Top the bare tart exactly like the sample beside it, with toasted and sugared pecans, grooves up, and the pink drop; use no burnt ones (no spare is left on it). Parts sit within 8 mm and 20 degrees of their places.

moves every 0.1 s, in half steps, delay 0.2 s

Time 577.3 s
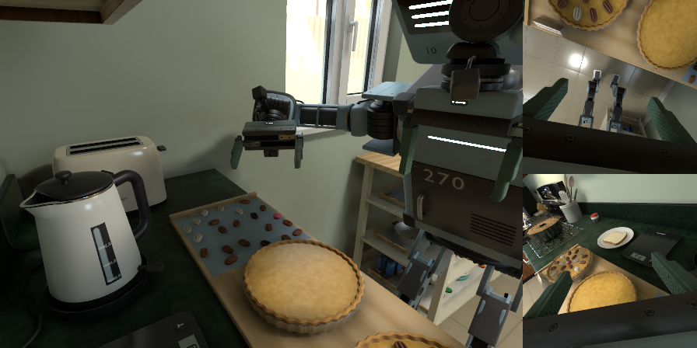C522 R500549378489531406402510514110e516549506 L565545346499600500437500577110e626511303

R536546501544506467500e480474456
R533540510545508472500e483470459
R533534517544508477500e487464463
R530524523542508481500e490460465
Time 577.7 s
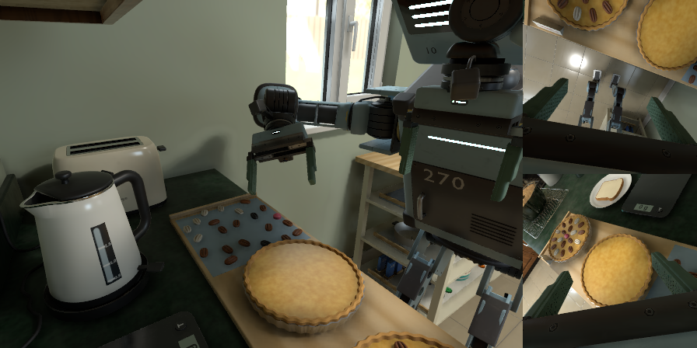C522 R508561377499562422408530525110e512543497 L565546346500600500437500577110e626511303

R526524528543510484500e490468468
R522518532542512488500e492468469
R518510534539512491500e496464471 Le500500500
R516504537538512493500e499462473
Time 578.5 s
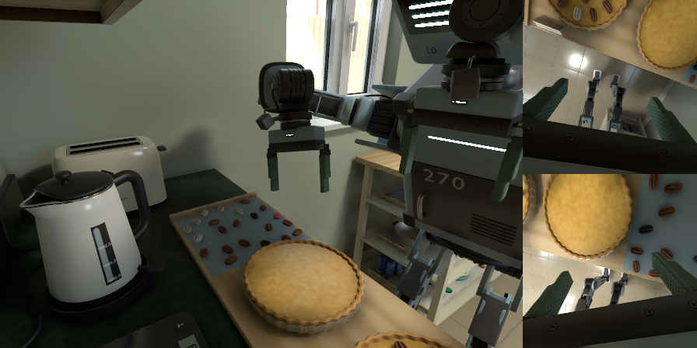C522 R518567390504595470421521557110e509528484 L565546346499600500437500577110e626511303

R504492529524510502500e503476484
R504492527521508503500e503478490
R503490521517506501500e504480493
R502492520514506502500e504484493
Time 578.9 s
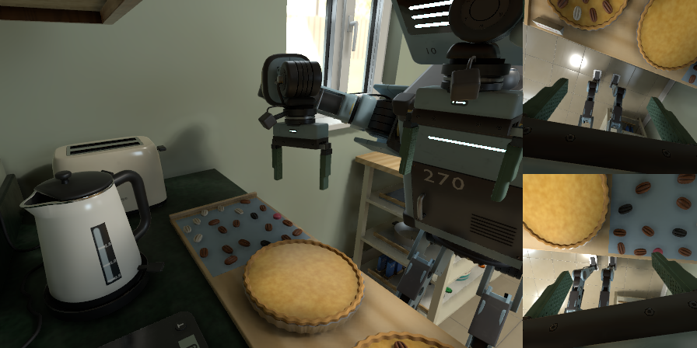C522 R519566397502599489426509567110e510522480 L565546346499600500437500577110e626512303

R501494514512506502500e502488494
R502496510507504501500e501494496
R500498506504502501500e503492497
Re501496498
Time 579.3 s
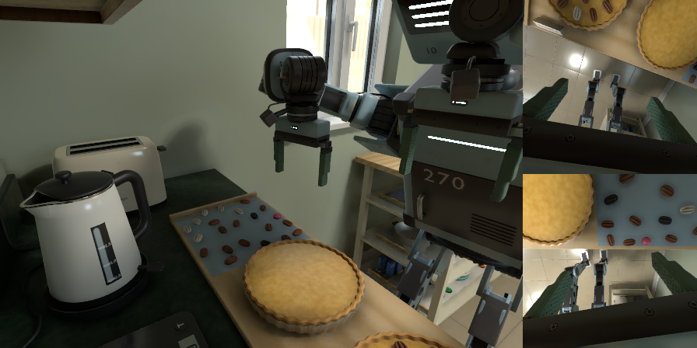C522 R520564401500600499429501570110e510519478 L565546346499600500437500577110e626511303

hold
hold
hold
R500514500500498500460 L516500506e514486499
R502530501500498500460 L532500512e531474495
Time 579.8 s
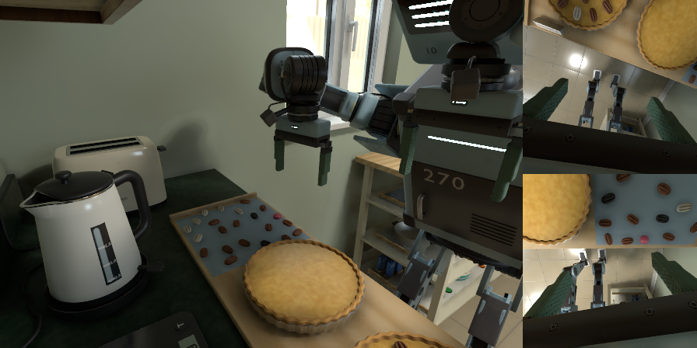C522 R520564402500600500429500571110e511518478 L565546346499600500437500577110e626511303

R502544501500496500460 L548498517e533478492
R500556500500494500460 L560498522e534486487
R502570501500492500460 L566502525
R502576501498492499464 L563500525
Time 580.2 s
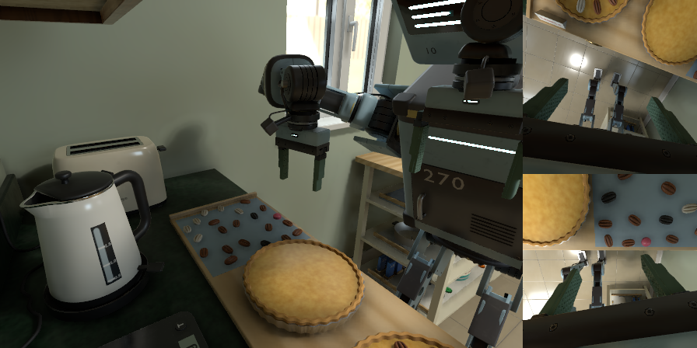C522 R520570402500600500428500570076e510520478 L571546349499600500437500577110e631508302

R500574500498494499500 L551500520
R500564500500494500500 L536500513
R500548500 L520500507
R500534500500496500500e498508499
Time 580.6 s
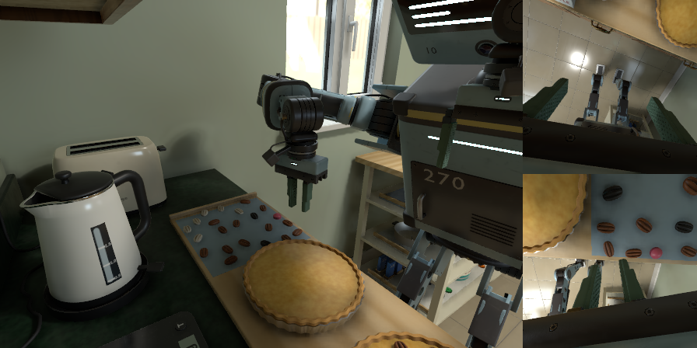C522 R520586402500600500425500566025e508528478 L584546354499600500436500577110e637506299

R500518500
hold
R500500500
hold
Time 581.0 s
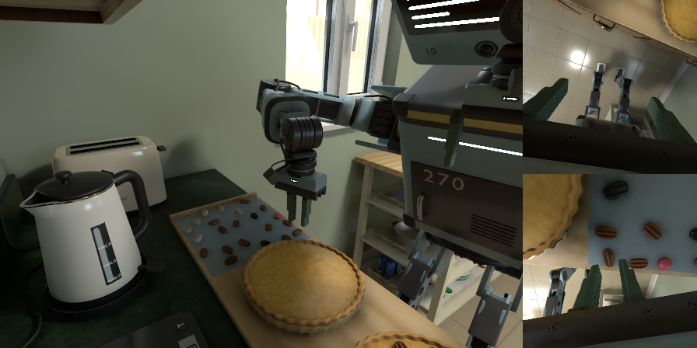C522 R520594402500600500423500563025e507530478 L587546355499600500436500577110e638506299

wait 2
R500516497500504500500
R500532494500508500500
R498532496500506500500
R498524499
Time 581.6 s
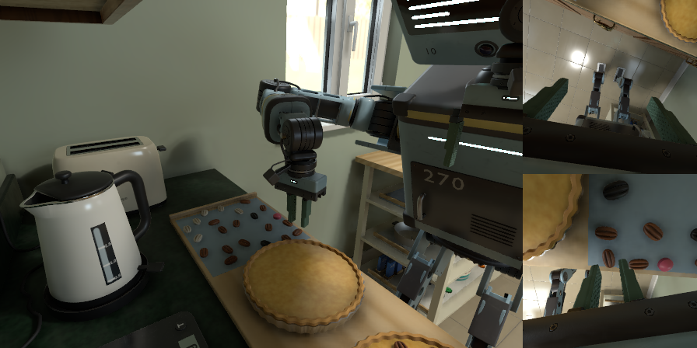C522 R520596402500600500423500564025e507531477 L587546355499600500437500577110e638506299

hold
R500504500
hold
hold
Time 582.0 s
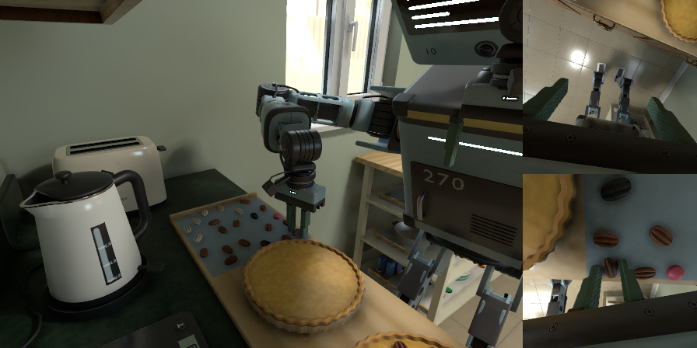C522 R519601401500600500425500566025e506533476 L587546355499600500437500577110e638506299

R500500500500500500475
hold
hold
hold
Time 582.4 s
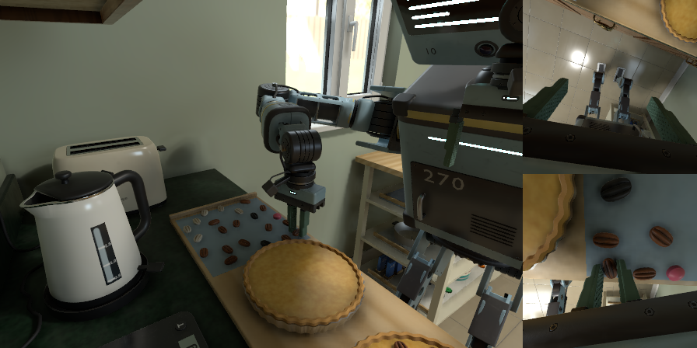C522 R519601401500600500425500566017e506533476 L587546355499600500437500577110e638506299

R500496500
R500480500
R501464496500502500500
R504456474500508500500
R506456450500516500500e500468450
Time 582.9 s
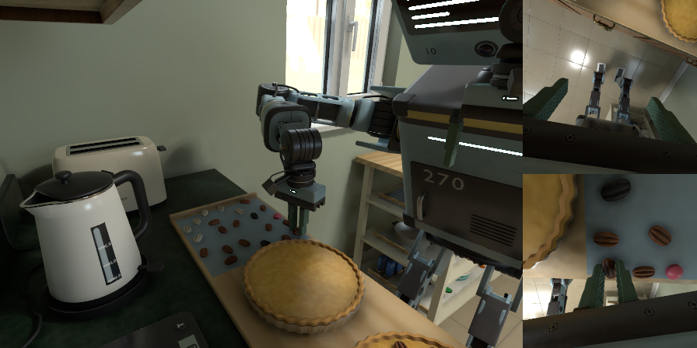C522 R519599401500600500425500566017e507533476 L587546355499600500437500577110e638506299

R510464424500524500500
R511476407500530500500
R513490401500534500500
R513496401499536502500
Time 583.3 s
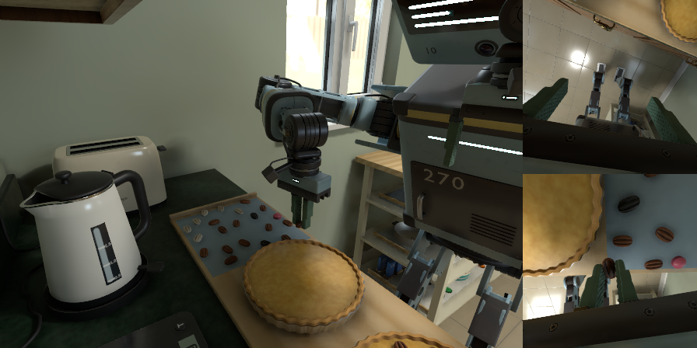C522 R521590391500600500433500575017e507527466 L587546355499600500437500577110e638506299

R513502411499534502500e517492412
R511508423499532502500
R507510440499526502500
R505512460499518502500
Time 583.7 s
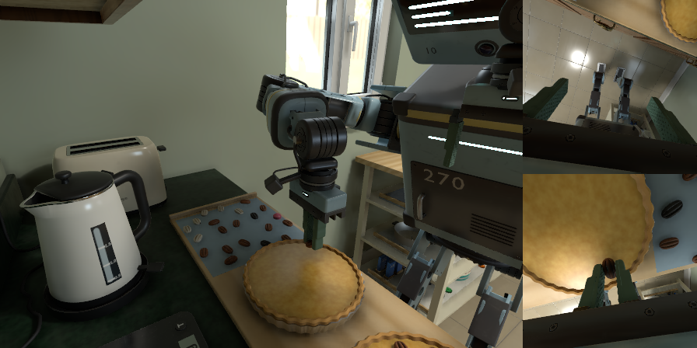C522 R524589370501600501455500589017e509525445 L587546355500600500437500577110e638506299

R503508479499510502500
hold
hold
hold
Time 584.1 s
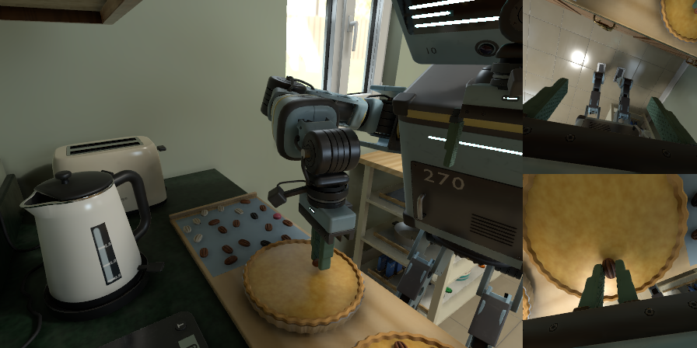C522 R526591360500600500469500595017e512526435 L587546355499600500437500577110e638506299

hold
hold
R499500502
hold
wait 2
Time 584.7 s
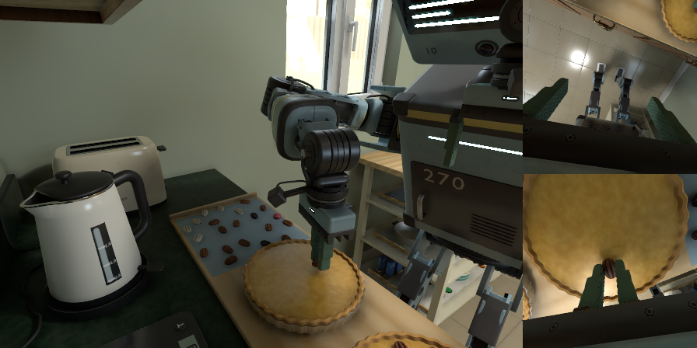C522 R525591360500600500469500595017e512526435 L587546355499600500437500577110e638506299

R501514498500502500500
R501526498500504500500
R503520500
hold
R500500500
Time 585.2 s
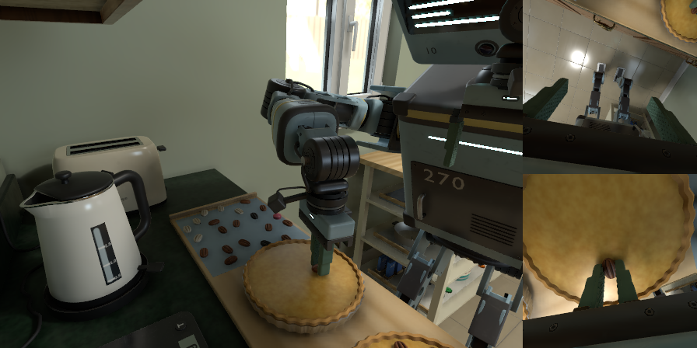C522 R525594360500600500471500596017e512528435 L587546355499600500437500577110e638506299

hold
R500500500500500500510
R500500500500500500508
hold
hold
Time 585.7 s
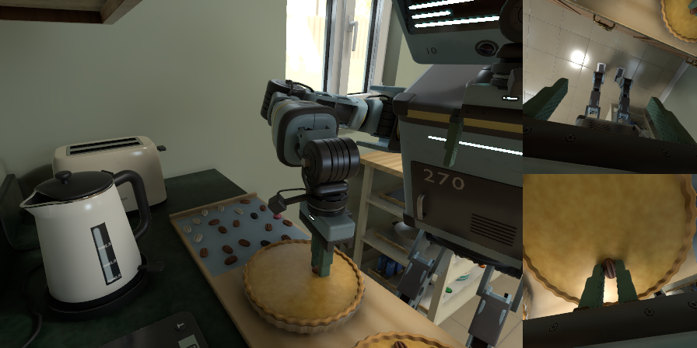C522 R526594360500600500471500596019e512528435 L587546355499600500437500577110e638506299

R499496502
R496482505
R489470509
R472474526e492486530
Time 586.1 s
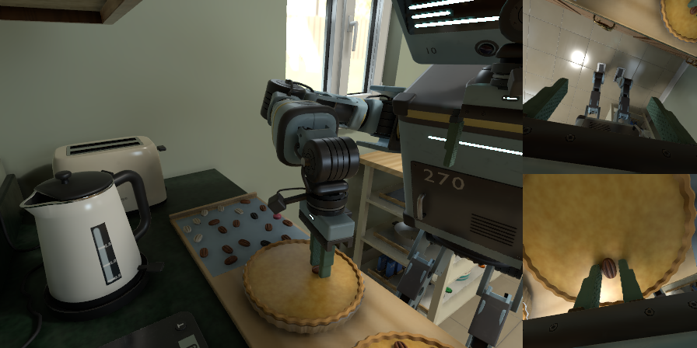C522 R525594360500600500471500596025e512528435 L587546355499600500437500577110e638506299

R451484545501496498500e486492551
R435490560501492498500e485498566
R427494567500490500500e483506572
R425498570500488500500e487506573
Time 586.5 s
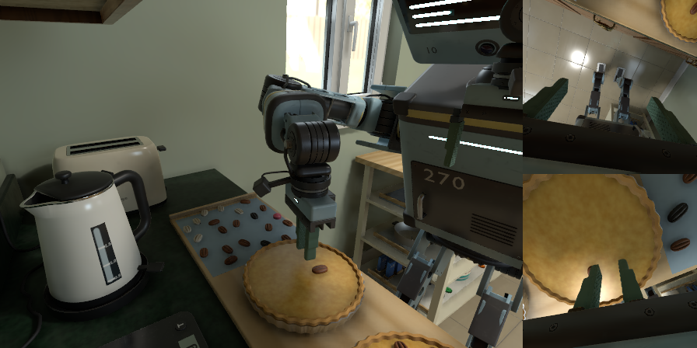C522 R517589367500600500469500595025e510526442 L587546355499600500437500577110e638506299

R425500570500486500500
R425502570500484500500
R423504568501482498500
R423508568501480498500
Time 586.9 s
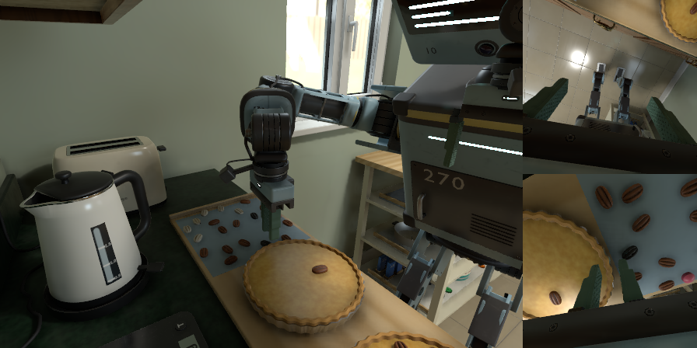C522 R501588383500600500459500591025e507527458 L587546355499600500437500577110e638506299

R426512568500482500500e500508552
R426514568500484500500
R427514567500484500500
R434520562502486501500
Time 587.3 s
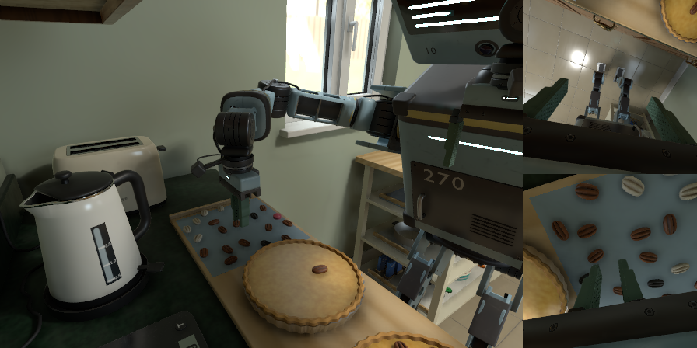C522 R483590398501600499447501585025e506530471 L587546355499600500437500577110e638506299

R442522553502488501500
R458522537500492500500
R472518526500496500500
R485510514
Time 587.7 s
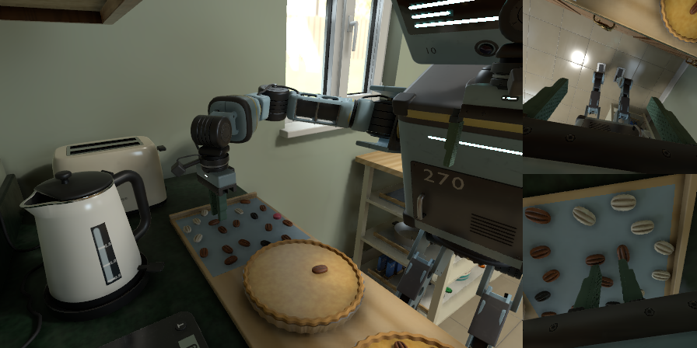C522 R469595411501600500439500579025e507534478 L587546355499600500437500577110e638506299

hold
hold
hold
hold
R500518500500502500500
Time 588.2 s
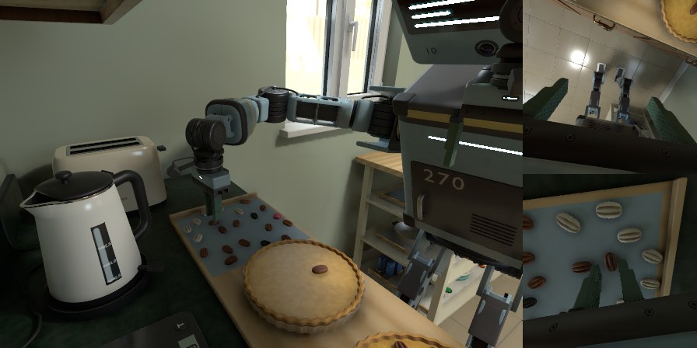C522 R467596413500600500438500578025e507536479 L587546355499600500437500577110e638506299

R499532502500504500500e500504500
R499524502500504500500
hold
hold
R500500500
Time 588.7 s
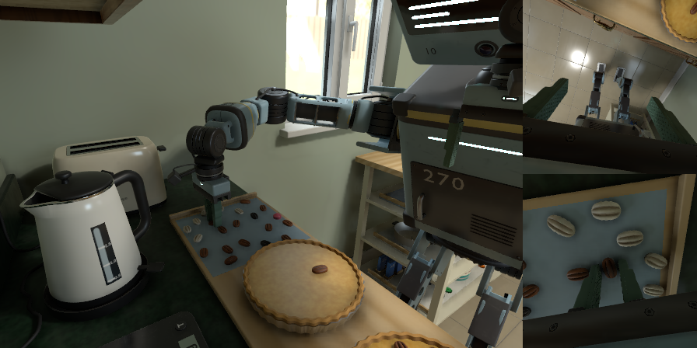C522 R466601413500600500439500580025e507537479 L587546355500600500437500577110e638506299

R500500500500500500475
hold
hold
hold
R500498500
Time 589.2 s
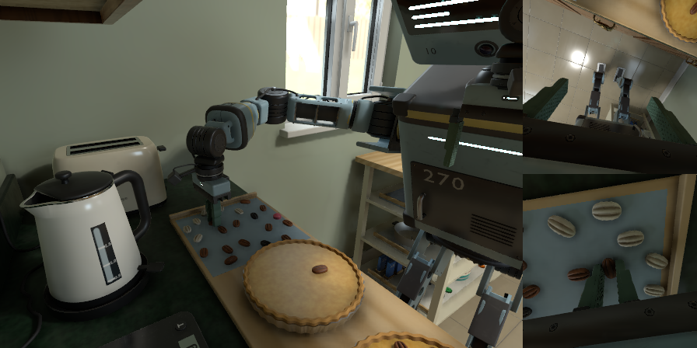C522 R467601413500600500440500580017e507537479 L587546355499600500437500577110e638506299

R500482500
R501464496
R514456478500502500500
R529460459
R542468439500506500500
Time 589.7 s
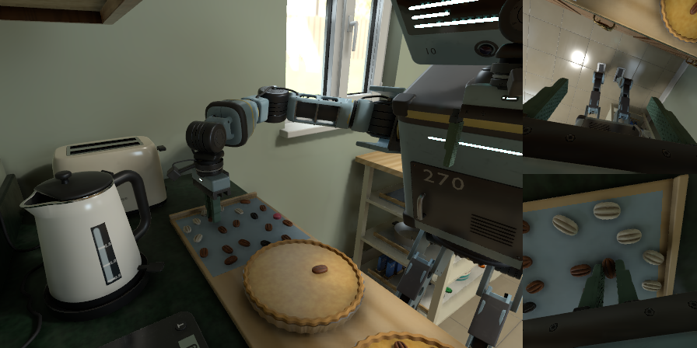C522 R467597413500600500440500580017e507535479 L587546355499600500437500577110e638506299

R548478428500510500500e496480452
R553484422500510500500
R555488420500512500500
R555494423500516500500
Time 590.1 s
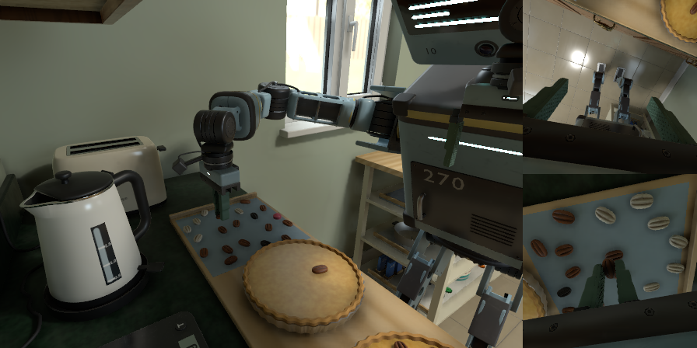C522 R475590401500600500443500582017e506531471 L587546355499600500437500577110e638506299

R553496422499516502500e504486440
R553498422499516502500
R553500422500516500500
R553504422500516500500
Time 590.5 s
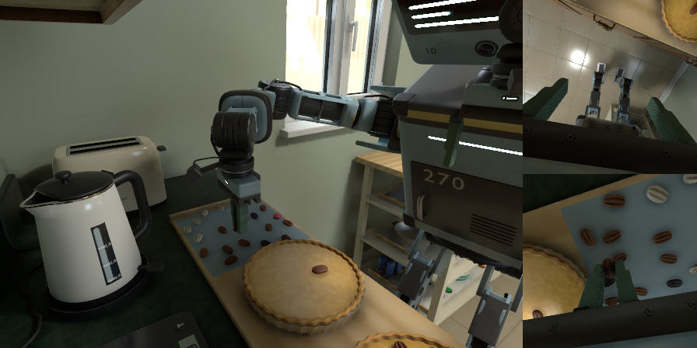C522 R488588383500600500453500588017e506529458 L587546355500600500437500577110e638506299

R553504422500514500500e517494428
R550508429498512499500
R543510437497508500500
R532512454499506502500
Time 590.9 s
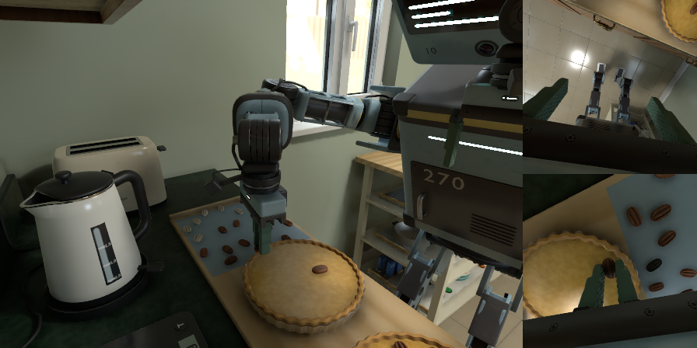C522 R500588366500600501464499593017e509528442 L587546355500600500437500577110e638506299

R522508468500504500500
R511506483
hold
hold
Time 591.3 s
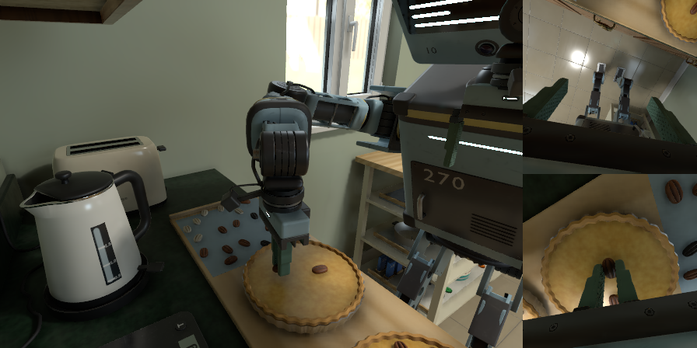C522 R507590355500600500469500595017e513529432 L587546355499600500437500577110e638506299

hold
R502514501500502500500
R503526500500504500500
R501520498
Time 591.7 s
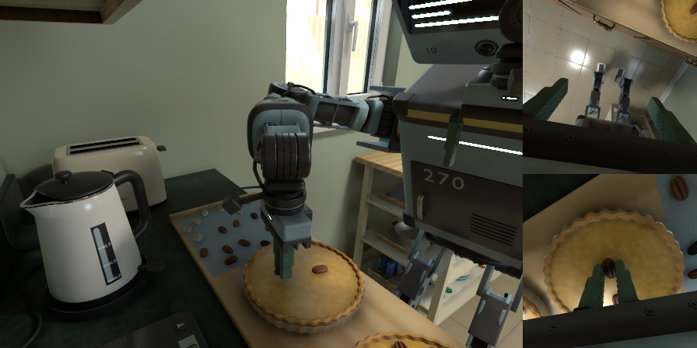C522 R508591355500600500469500595017e513529432 L587546355499600500437500577110e638506299

hold
R500500500
hold
R500500500500502500521
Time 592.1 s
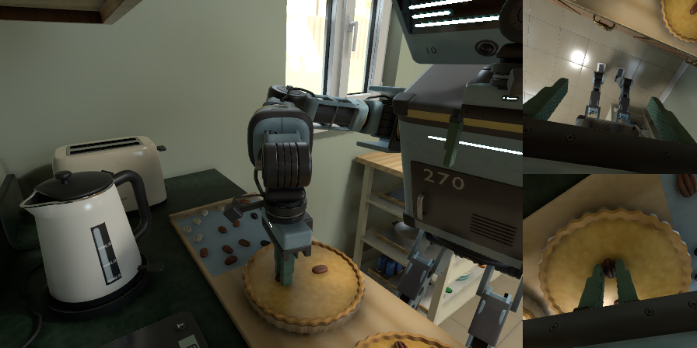C522 R508594354500600500470500595017e512531431 L587546355499600500437500577110e638506299

hold
hold
hold
R499498502
R496484505
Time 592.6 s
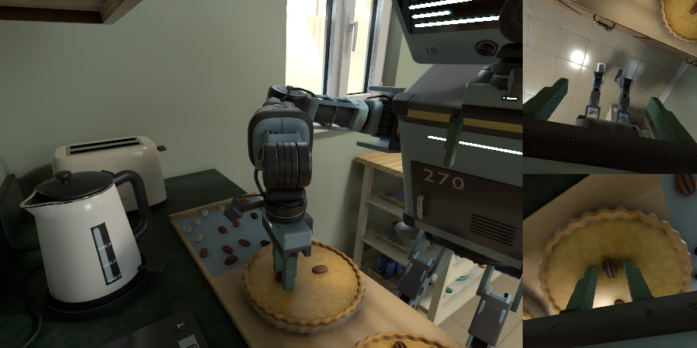C522 R508594354500600500471500596038e512531431 L587546355499600500437500577110e638506299

R489470509
R471472525500498500500e495480525
R452482543
R438490557500498500500
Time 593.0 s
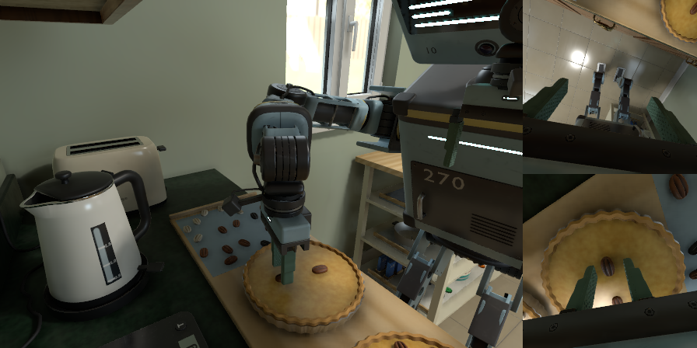C522 R507591355500600500471500596038e512530433 L587546355499600500437500577110e638506299

R428494562500496500500
R426498565500494500500
R427500567500494500500e488502551
R427502567500494500500e491502545
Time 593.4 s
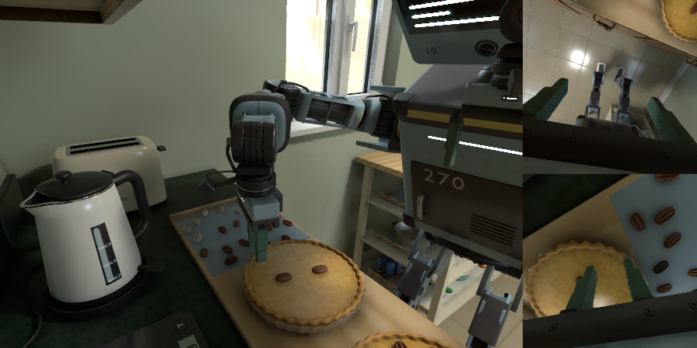C522 R494588367500600500469500595038e509529443 L587546355499600500437500577110e638506299

R427504564500492500500e493506542
R427510567502492501500
R426510565502492501500
R427512564500494500500
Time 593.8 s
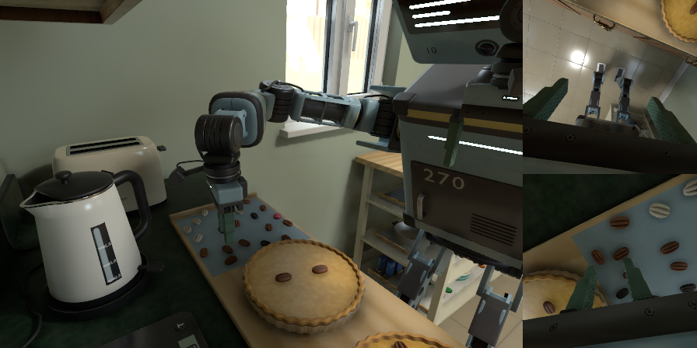C522 R478589382500600499464501593038e507530453 L587546355499600500437500577110e638506299

R430516564500494500500
R435520558500494500500e497512510
R444522550500496500500
R459522536
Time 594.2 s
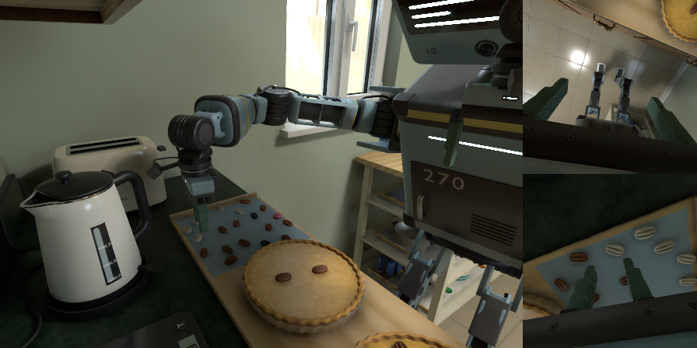C522 R461592396500600500459500591038e506534460 L587546355499600500437500577110e638506299

R472518523502498501500
R485510511
R496504505
hold
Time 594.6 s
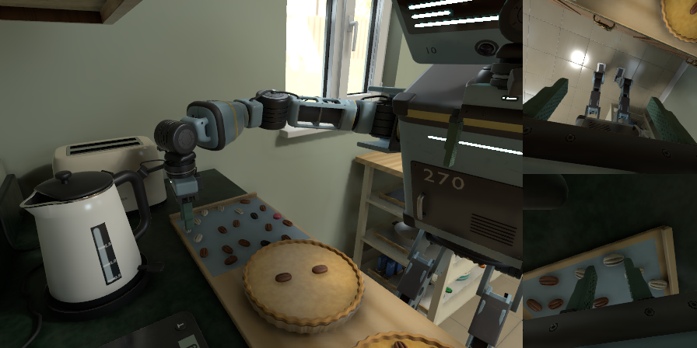C522 R451596405500600500457500590038e505537460 L587546355499600500437500577110e638506299

hold
R500516500
R500532500
R500524500
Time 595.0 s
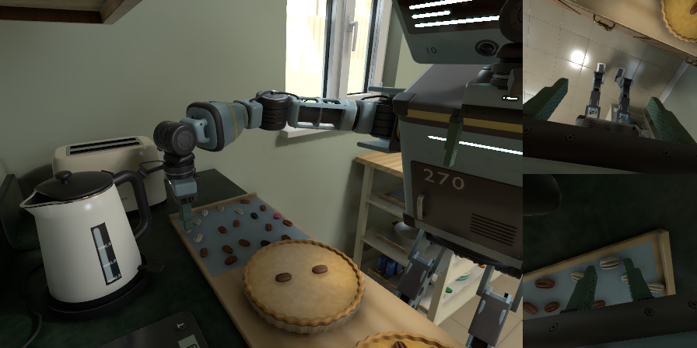C522 R451597405500600500456500590038e505537460 L587546355499600500437500577110e638506299

R500508500
hold
hold
R500500500500500500462
hold
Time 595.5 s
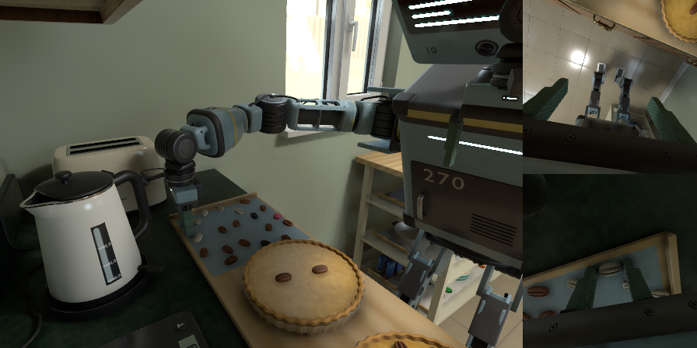C522 R451601405500600500456500590038e505539460 L587546355499600500437500577110e638506299

hold
hold
R500496500
R500480500
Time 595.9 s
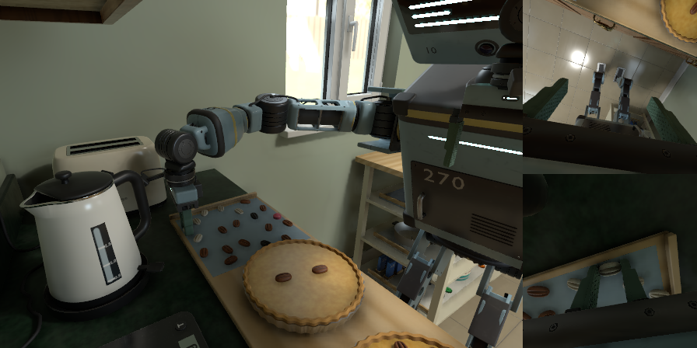C522 R451601405500600500456500590030e505539460 L587546355499600500437500577110e638506299

R505464497
R521458481500502500500
R538462464500504500500e502472494
R555470447500510500500
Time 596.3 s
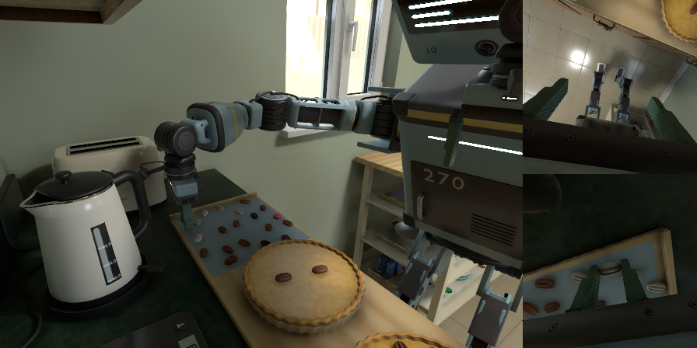C522 R452596405500600500457500590030e505537461 L587546355499600500437500577110e638506299

R568478439500514500500
R571484435500518500500
R571488435500522500500e505482473
R573492436498526499500
